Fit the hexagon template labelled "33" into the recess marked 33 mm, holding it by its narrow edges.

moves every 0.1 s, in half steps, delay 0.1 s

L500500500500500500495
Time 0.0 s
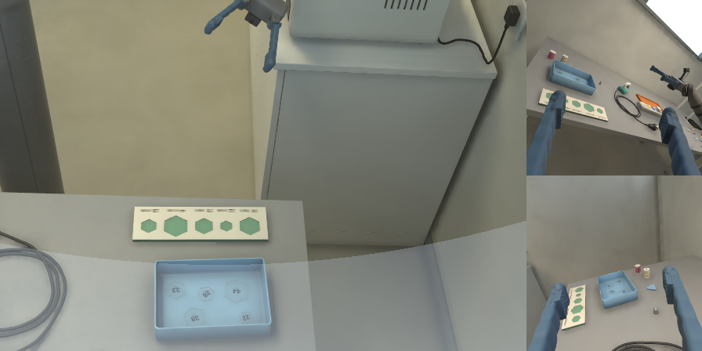C548 R411726428599507489489501401124e295747496 L507735539469507405412459526124e467724658

L497504486503500499500
L493508467508498496487
L486516438516496491500
L481524410522496488479
L477530391528494487500
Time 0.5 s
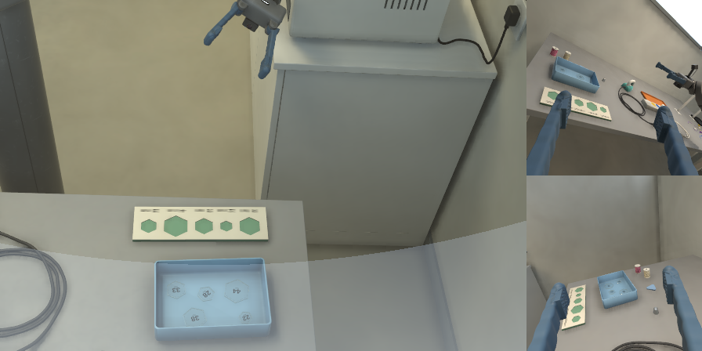C548 R411726428599507489489501401124e295747496 L505737532470513406411460523106e469724657

L477532381529494486491
L475532380530494484500
L476532382530492484491e600476427
L476532382530492484500e588496409
L476532382530492484492e570522388
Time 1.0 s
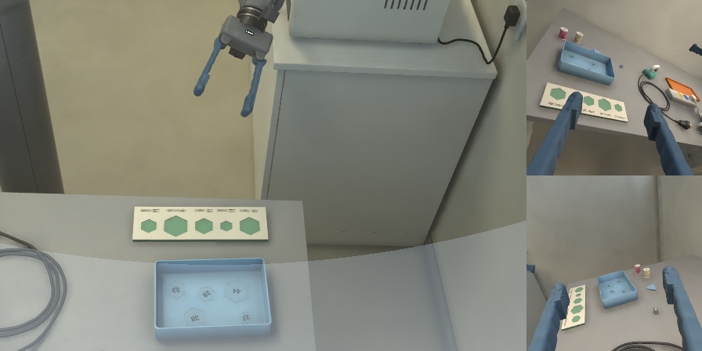C548 R411726428599507489489501401124e295747496 L500744506476537410407466512084e488719646

L477530381531492482500e557540369
L478532379531492482491
L479532380531492482500
L479532380533492484492
L478532382533492484500
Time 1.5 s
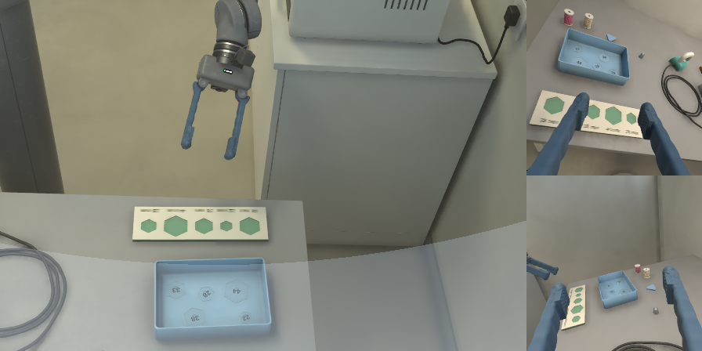C548 R411726428599507489489501401124e295747496 L494752481485558420403476501061e500727619

L477534381533492484493
L477538383534492482500
L476540385534492482494
L475542387535494480500e506446323
L476546389537494481496e505418320
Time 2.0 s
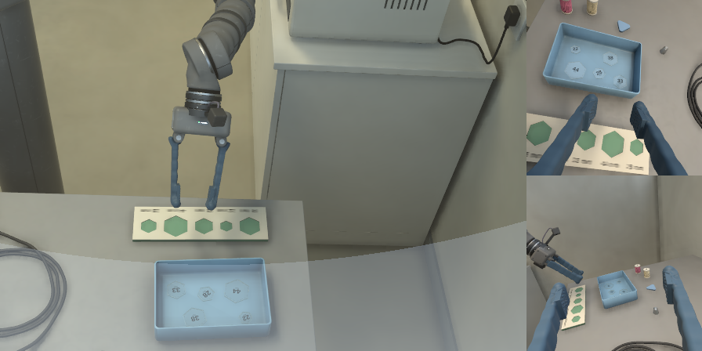C548 R411726428599507489489501401124e295747496 L489760455497577437401489491046e503728581

L480546397535492480500e497402329
L484544410534492482500e480406344
L488536429527494485500e471420372
L491526446521496490500e468436401
L495516465512498493500e476456438
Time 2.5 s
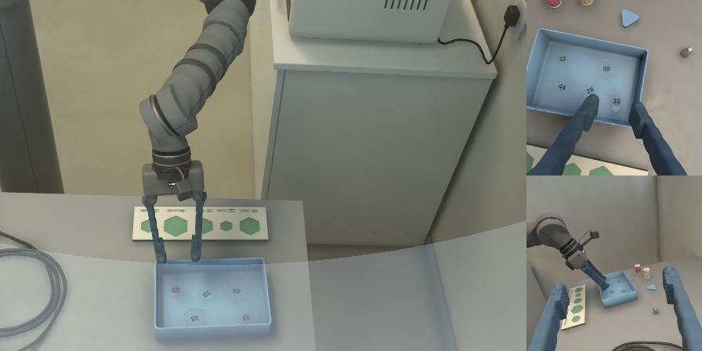C548 R411726428599507489489501401124e295747496 L485769434510590458401505486042e501710545

L497508483505498496500
hold
L500500500
hold
L500500500500500500495
L499506497507500504500
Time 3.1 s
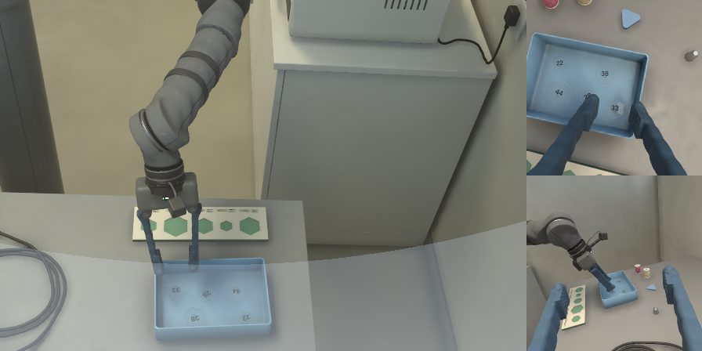C548 R411726428599507489489501401124e295747496 L485771431513591461401508485042e498705537

L500518493515498510492e482478466
L502532489522498515500e467476452
L503544488523498516500
L503550492518498512500
L501552496512498508500
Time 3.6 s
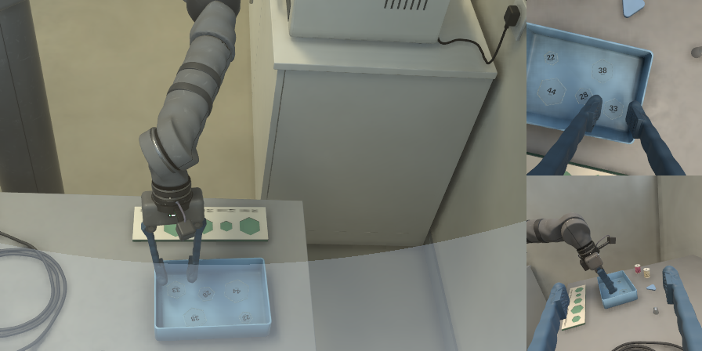C548 R411726428599507489489501401124e295747496 L485777430506596473401501484034e494702530

L500548500
L500542500
L500530500
hold
L500506500
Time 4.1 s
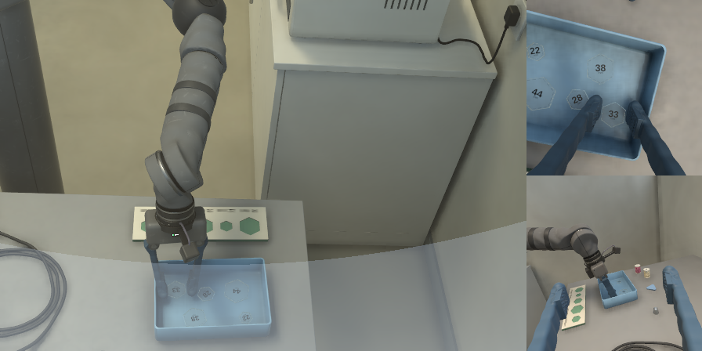C548 R411726428599507489489501401124e295747496 L485786429503597477401500484034e487705526

hold
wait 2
L500504500
L498510499
L498512499
hold
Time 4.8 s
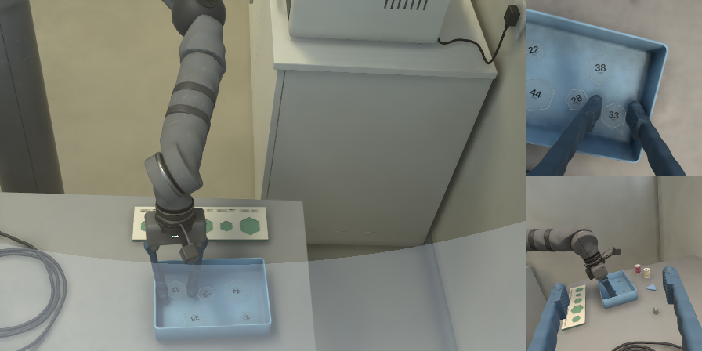C548 R411726428599507489489501401124e295747496 L485787429504597476401500484034e487706526

L500504500
L500504500500500500486
L500504500
hold
hold
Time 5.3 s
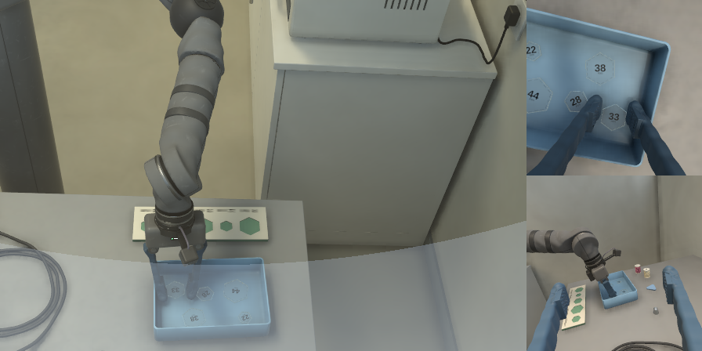C548 R411726428599507489489501401124e295747496 L485788429504597476401500484034e486706526

L500504500
L500506500
hold
L499508502
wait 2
L499492502
L499474502
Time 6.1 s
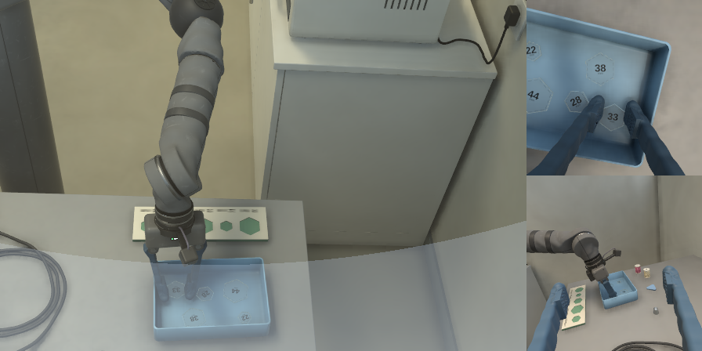C548 R411726428599507489489501401124e295747496 L485788429504597476401500484028e486707526

L500440500
L502414504
L508414527500502500500
L516434554500504500500
L523464583502508501500
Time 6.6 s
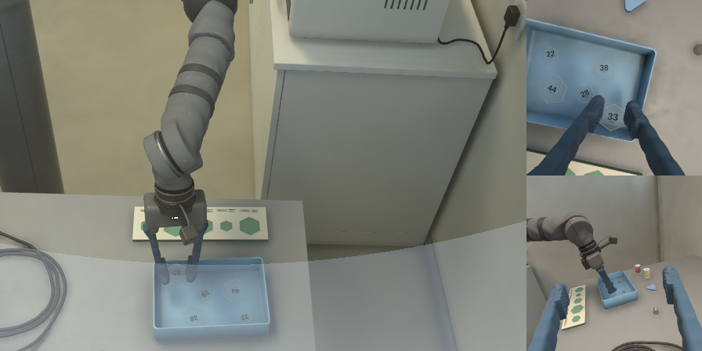C548 R411726428599507489489501401124e295747496 L486775432504597476401500484028e492700528

L528486598502508501500
L529500607502510501500
L531506608502510501500
L531514608502510501500
L528524601503508502500
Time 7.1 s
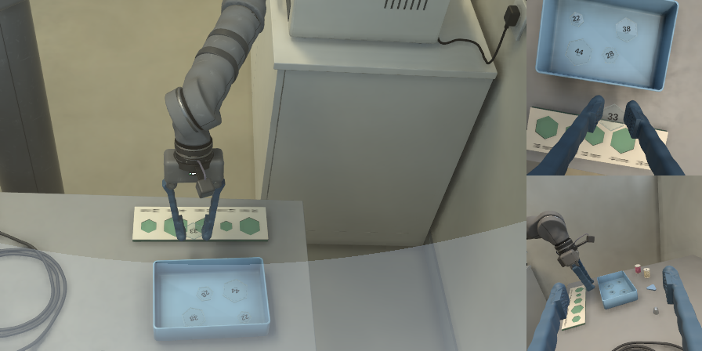C548 R411726428599507489489501401124e295746496 L492772453503597475400501491028e508698547

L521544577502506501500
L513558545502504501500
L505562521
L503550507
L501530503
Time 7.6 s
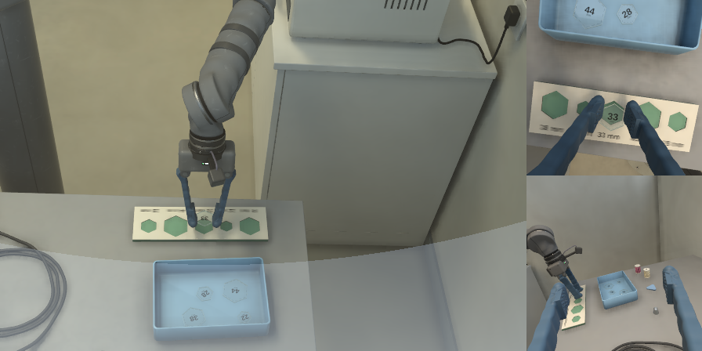C548 R411726428599507489489501401124e295746496 L495782465501597476400500494028e513702561

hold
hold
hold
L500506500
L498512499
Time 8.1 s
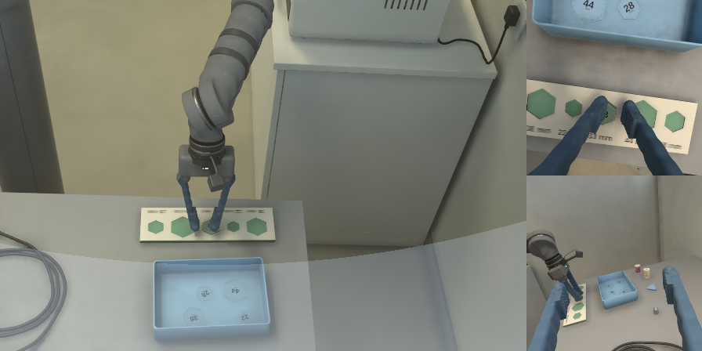C548 R411726428599507489489501401124e295747496 L495784466502597476400500494020e512704561

hold
hold
hold
L502496501500500500517
L504492501500498500500
L511492502
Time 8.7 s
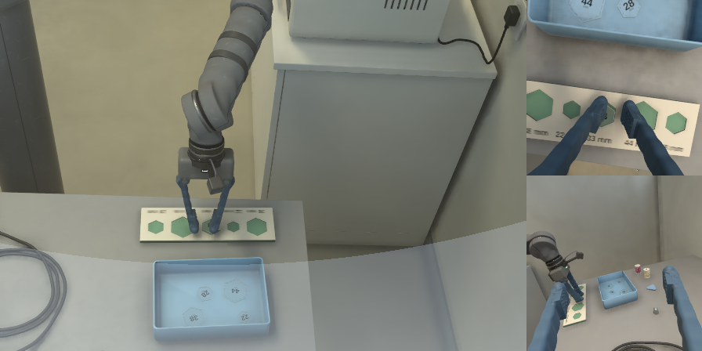C548 R411726428599507489489501401124e295746496 L495786466501597476400500494020e512705561

L515496503
L517502504
L515504503
L511506502
hold
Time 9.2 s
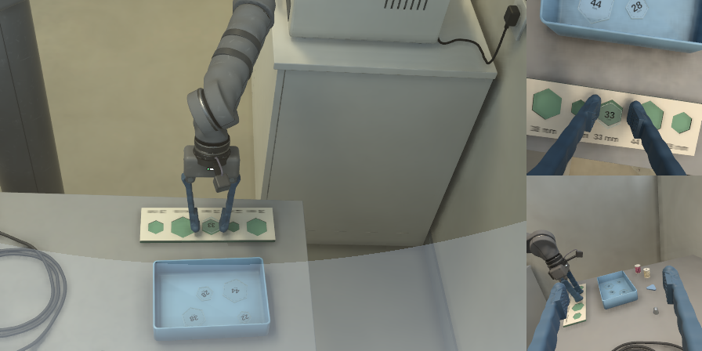C548 R411726428599507489489501401124e295746496 L498785466502597476400500493037e512704562

hold
L500500500
hold
hold
L500504500
L500508500500500500491
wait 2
